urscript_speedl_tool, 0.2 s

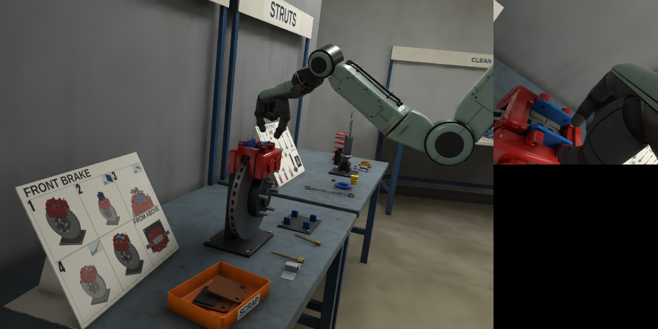R 82 162 1183, -1 95 30, -77 -20 60, 17, tips 20 30 148, 20 81 150, 8 52 89, -13 48 79. Base. Camera 1241, 2 22 97, 100 -9 0

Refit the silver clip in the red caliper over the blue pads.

speedl(in_tool([-0.004, -0.140, -0.050, -0.03, 0.23, 0.58]), a=5)
rq_move(217)
set_thumb([0.000, 0.000, 0.000])
set_index([0.000, 0.000, 0.000])
set_middle([0.000, 0.000, 0.000])
set_ring([0.000, 0.000, 0.000])
set_base([0.000, 0.000, 0.00])
